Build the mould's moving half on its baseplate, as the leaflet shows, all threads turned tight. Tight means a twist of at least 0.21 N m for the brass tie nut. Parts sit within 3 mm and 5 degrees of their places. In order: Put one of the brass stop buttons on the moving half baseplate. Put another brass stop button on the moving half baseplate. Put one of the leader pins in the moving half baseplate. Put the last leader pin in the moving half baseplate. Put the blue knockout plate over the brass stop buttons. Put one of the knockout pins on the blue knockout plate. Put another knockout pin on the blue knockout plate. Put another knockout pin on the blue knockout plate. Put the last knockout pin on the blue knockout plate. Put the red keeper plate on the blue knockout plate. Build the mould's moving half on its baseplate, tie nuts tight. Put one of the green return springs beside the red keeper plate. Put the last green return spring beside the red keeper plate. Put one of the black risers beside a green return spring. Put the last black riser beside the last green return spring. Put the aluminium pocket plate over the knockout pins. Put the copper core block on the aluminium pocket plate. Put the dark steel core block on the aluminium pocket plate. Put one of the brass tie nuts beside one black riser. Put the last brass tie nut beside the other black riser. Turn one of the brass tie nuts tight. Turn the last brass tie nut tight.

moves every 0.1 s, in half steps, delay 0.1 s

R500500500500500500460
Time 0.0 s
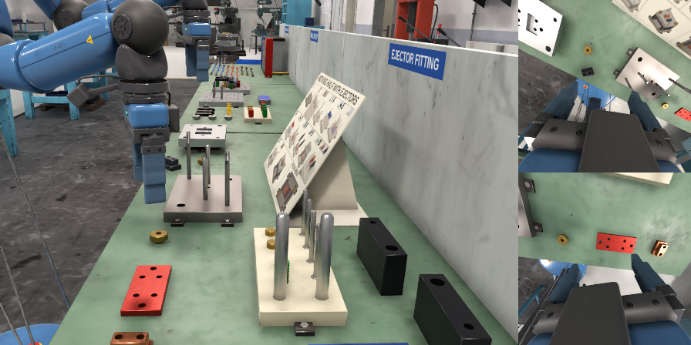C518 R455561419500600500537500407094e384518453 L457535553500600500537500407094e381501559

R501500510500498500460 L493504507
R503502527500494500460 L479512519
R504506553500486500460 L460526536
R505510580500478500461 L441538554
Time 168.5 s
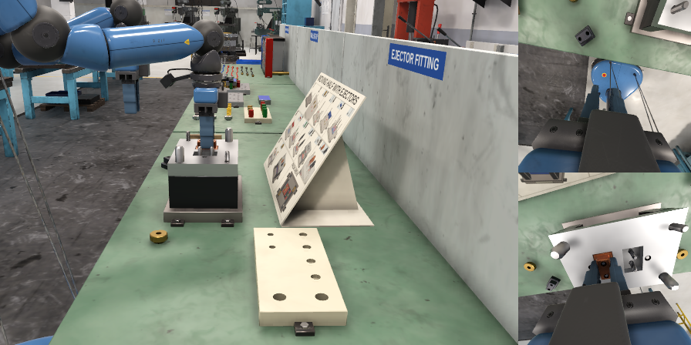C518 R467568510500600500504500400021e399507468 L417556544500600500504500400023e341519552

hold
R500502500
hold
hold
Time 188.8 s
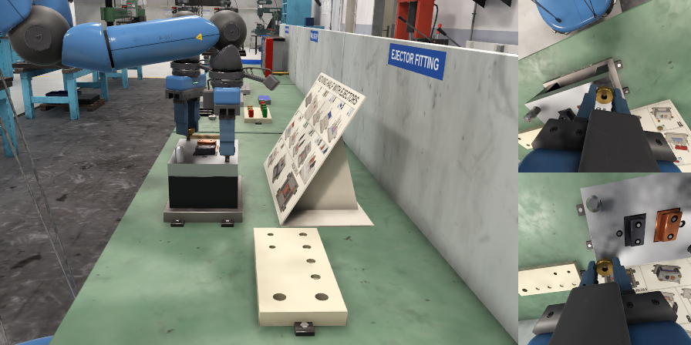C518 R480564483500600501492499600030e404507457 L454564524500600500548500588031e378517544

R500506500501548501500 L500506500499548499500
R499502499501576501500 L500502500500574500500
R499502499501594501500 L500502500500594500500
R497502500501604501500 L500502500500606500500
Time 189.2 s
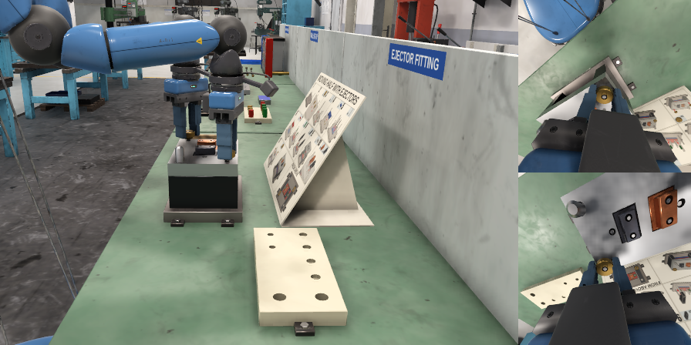C518 R480565483500600501525499597030e404507457 L454565524500600500573500568031e378517544

R499502501501608501500 L500502500500608500500
R499502501501608501500 L499502499500608500500
R499502501501606501500 L499502499500608500500
R499502501501606501500 L499502499500608500500
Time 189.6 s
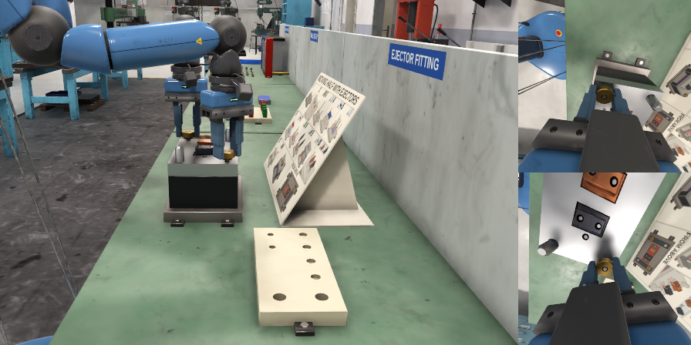C518 R480565483501600501587499550030e404507457 L454565524500600500600500495031e378517545

R499502501501606501500 L499502499500608500500
R499502501501608501500 L499502499499608501500
R499502501501608501500 L499502499499608501500
R499502501501608501500 L499502499500608500500
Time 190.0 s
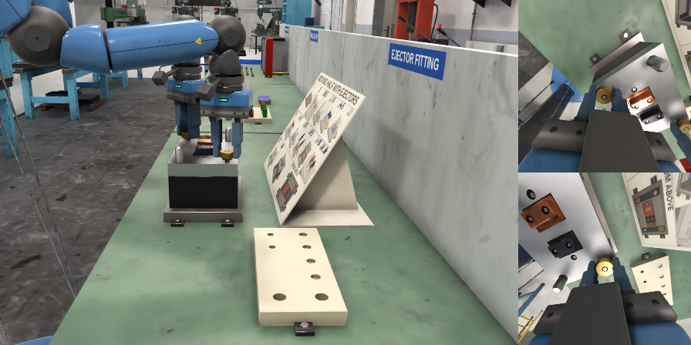C518 R480566483501600501596499471030e403508457 L454566524500600500565500424031e378517544

R499502501501606501500 L496502498500608500500
R499502501503606503500 L496502498499608501500
R499502501503608503500 L496502498500608503500
R500502500501608501500 L496502498501608501500
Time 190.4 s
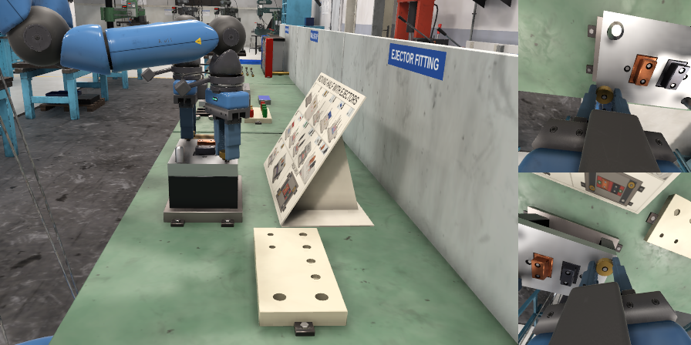C518 R480566483501600500545500411030e403508457 L455566524500600500490500401031e378517544

R500502500503606500500 L497502500499608501500
R500502500503606500500 L497502500500608503500
R500502500501608501500 L497502500501608501500
R500502500501608501500 L497502500500608500500
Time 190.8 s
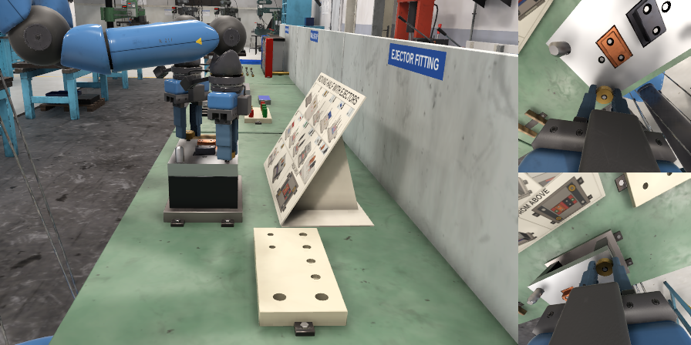C518 R480566483501600500467501406030e404507458 L454566524500600500420500439031e378517544

R500502500500608500500 L497502500499608501500
R500502500500608500500 L497502500501608501500
R500502500500606500500 L497502500501608501500
R500502500501606501500 L497502500500608503500
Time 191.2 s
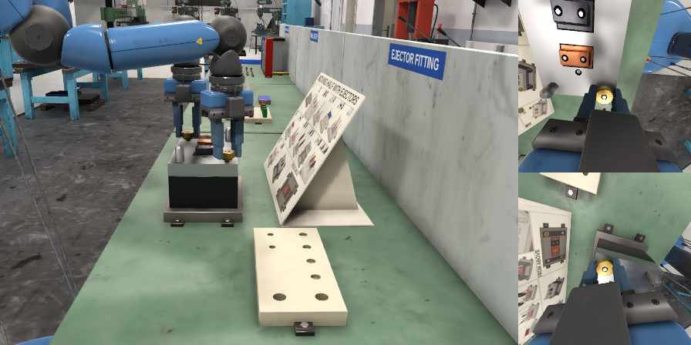C518 R480566483501600500408501460030e404507458 L454566524500600501401500516031e378517544

R500502500501608501500 L499502501500608503500
R500502500500608500500 L499502501501606501500
R500502500500608500500 L499502501501606501500
R500502500501600501500 L499502501501600501500
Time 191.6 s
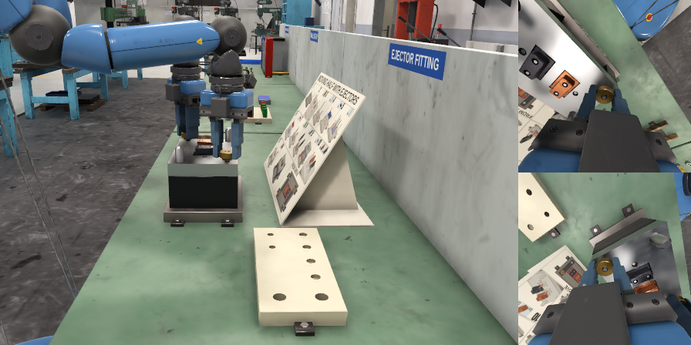C518 R480566483500600500408500539029e404507458 L454566524500600501444500583031e377517544

R500502500501586501500 L499502501501588501500
R500502500500560500500 L499502501501562501500
R500502500500528500500 L499502501501528501500
hold
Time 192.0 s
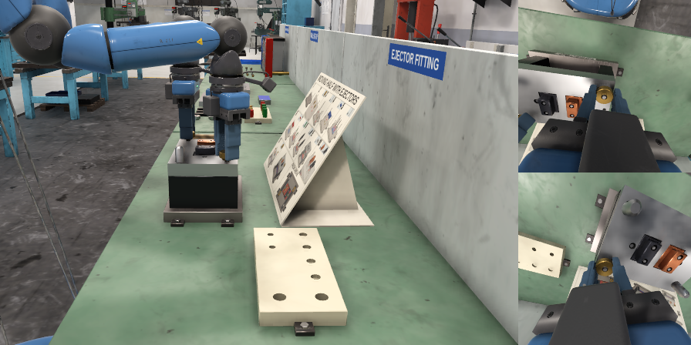C518 R480566483500600500448500586029e404507458 L454566524501600500504500600031e377517544

hold
R499502499500500500510 L500502500501500501510
R499502499500500500507 L500502500501500501506
hold
hold
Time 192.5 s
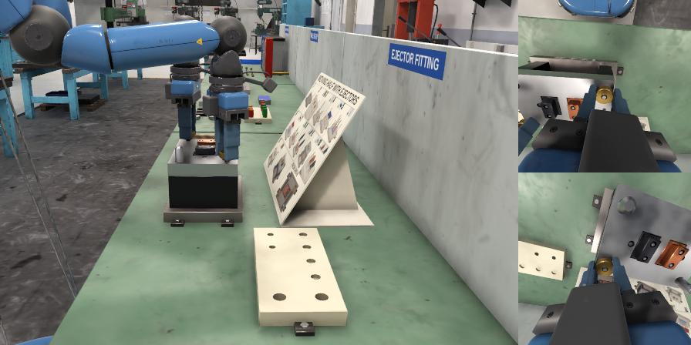C518 R480566483500600500452500588029e404507458 L454566524500600500508500600031e377517544

L500502500500498500500
hold
R500500500500494500500 L500498500500494500500
R501500501500468500500 L500498500500468500500
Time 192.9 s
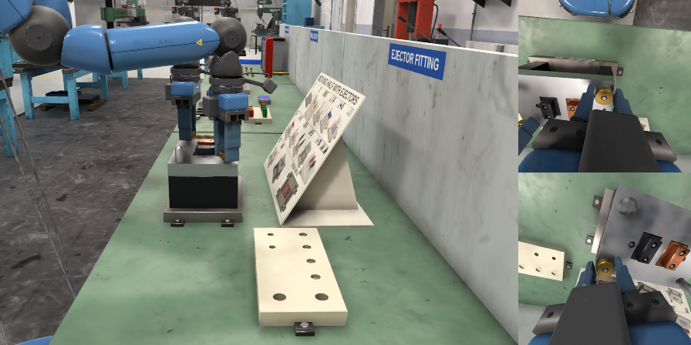C518 R480566483500600500452500588036e404507457 L454566524500600500507500600037e377517544

R501498501500438500500 L500498500500438500500
R500498500500412500500 L500500500500414500500
R500498500500398500500 L500500500501398499500
R500500500500394500500 L500500500501392499500
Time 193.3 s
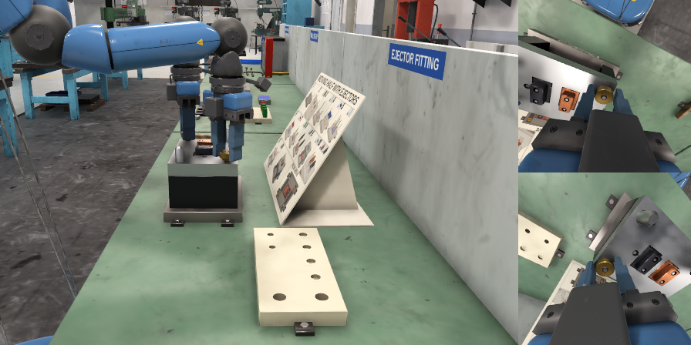C518 R480566483500600500420500560036e404507458 L454566524500600500466500594037e377517544

R499500501501392499500 L499498499500392500500
R499498501501392499500 L500498500500392500500
R500498500499392499500 L500498500500392500500
R500500500499392499500 L500500500500392500500
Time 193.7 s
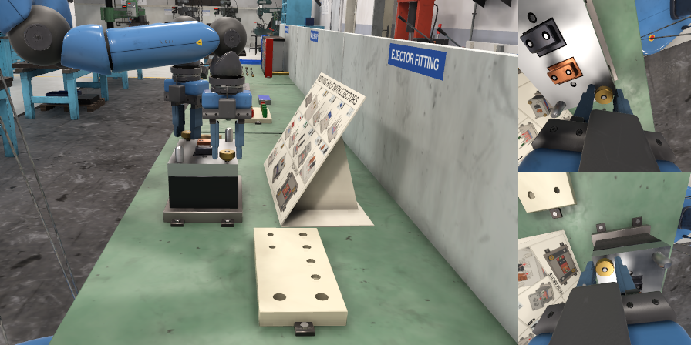C518 R480566483500600501401500483036e404507457 L454566524500600501408499539037e378517544

R500500500500392500500 L500500500500392500500
R499500499500392500500 L500500500500392500500
R500500500499392499500 L500498500500392500500
R499500501499392499500 L500498500500392500500
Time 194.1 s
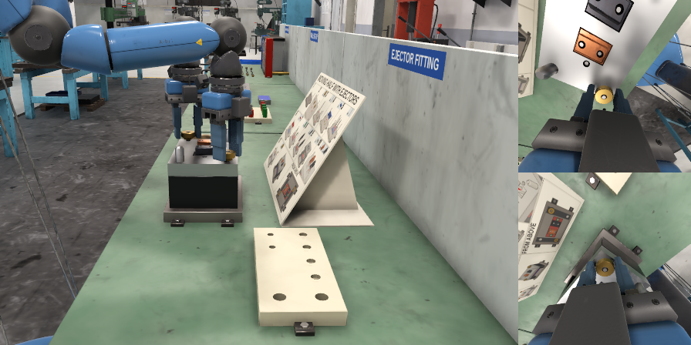C518 R480566483501600501446501416036e404507457 L454566524499600500409499459037e378517544

R499498501500392500500 L500500500500392500500
R500498500500392500500 L500500500500392500500
R500498500500392500500 L500500500500392500500
R500500500499392499500 L499498499500392500500
